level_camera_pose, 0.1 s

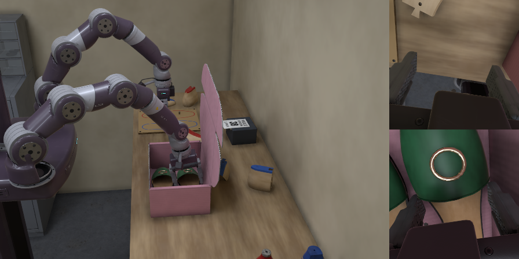R -20 925 1316, 17 98 2, 98 -18 10, 84. L -125 778 1596, 0 100 0, 12 0 -99, 94. Base. Camera 949, 0 47 88, 100 0 0
R495731579517598502598482510084 L469695649500600500512500401094 B500500500

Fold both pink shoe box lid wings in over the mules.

R495730579 L469694649500600500512500401094
